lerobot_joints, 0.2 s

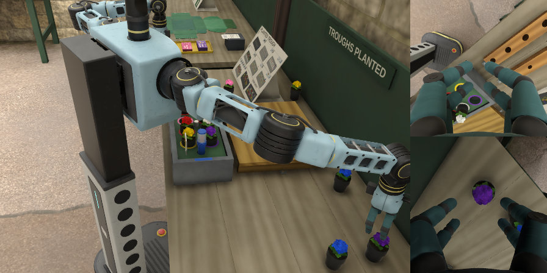R joints 101 87 -119 61 -81 67 -43, 386 -686 134, 12 -7 -99, -96 -26 -10, 62, tips 19 -39 131, 19 39 131, -19 39 131, -19 -39 131. L joints 96 98 -88 129 -85 97 53, 334 376 251, 0 0 -100, 93 37 0, 16, tips 18 16 131, 19 -16 131, -19 -16 131, -19 16 131. Torso joints 745. Base. Camera -383 -895 862, 49 64 -59, 80 -59 2
{"right_j1.pos": 101.5, "right_j2.pos": 87.3, "right_j3.pos": -119.0, "right_j4.pos": 60.9, "right_j5.pos": -80.9, "right_j6.pos": 66.8, "right_j7.pos": -42.5, "right_grip.pos": 56, "right_thumb_x.pos": 18.7, "right_thumb_y.pos": -39.0, "right_thumb_z.pos": 130.9, "right_index_x.pos": 18.6, "right_index_y.pos": 39.3, "right_index_z.pos": 131.5, "right_middle_x.pos": -18.6, "right_middle_y.pos": 39.3, "right_middle_z.pos": 131.2, "right_ring_x.pos": -18.6, "right_ring_y.pos": -39.0, "right_ring_z.pos": 131.3, "left_j1.pos": 95.7, "left_j2.pos": 97.9, "left_j3.pos": -87.6, "left_j4.pos": 129.2, "left_j5.pos": -85.4, "left_j6.pos": 96.7, "left_j7.pos": 53.1, "left_grip.pos": 15, "left_thumb_x.pos": 18.5, "left_thumb_y.pos": 16.2, "left_thumb_z.pos": 130.7, "left_index_x.pos": 18.6, "left_index_y.pos": -16.2, "left_index_z.pos": 131.5, "left_middle_x.pos": -18.6, "left_middle_y.pos": -16.3, "left_middle_z.pos": 131.2, "left_ring_x.pos": -18.6, "left_ring_y.pos": 16.1, "left_ring_z.pos": 131.2, "t1.pos": 744.9, "forward.pos": 0.0, "left.pos": 0.0, "turn_left.pos": 0.0}

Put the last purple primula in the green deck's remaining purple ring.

{"right_j1.pos": 97.4, "right_j2.pos": 83.4, "right_j3.pos": -120.5, "right_j4.pos": 53.0, "right_j5.pos": -74.9, "right_j6.pos": 63.0, "right_j7.pos": -48.9, "right_grip.pos": 56, "right_thumb_x.pos": 18.7, "right_thumb_y.pos": -39.2, "right_thumb_z.pos": 130.9, "right_index_x.pos": 18.6, "right_index_y.pos": 39.9, "right_index_z.pos": 131.4, "right_middle_x.pos": -18.6, "right_middle_y.pos": 40.0, "right_middle_z.pos": 131.1, "right_ring_x.pos": -18.6, "right_ring_y.pos": -39.7, "right_ring_z.pos": 131.2, "left_j1.pos": 95.7, "left_j2.pos": 98.0, "left_j3.pos": -87.6, "left_j4.pos": 129.2, "left_j5.pos": -85.4, "left_j6.pos": 96.7, "left_j7.pos": 53.1, "left_grip.pos": 15, "left_thumb_x.pos": 18.4, "left_thumb_y.pos": 16.3, "left_thumb_z.pos": 130.6, "left_index_x.pos": 18.6, "left_index_y.pos": -16.1, "left_index_z.pos": 131.5, "left_middle_x.pos": -18.6, "left_middle_y.pos": -16.4, "left_middle_z.pos": 131.1, "left_ring_x.pos": -18.6, "left_ring_y.pos": 16.6, "left_ring_z.pos": 131.2, "t1.pos": 744.9, "forward.pos": 0.0, "left.pos": 0.0, "turn_left.pos": 0.0}
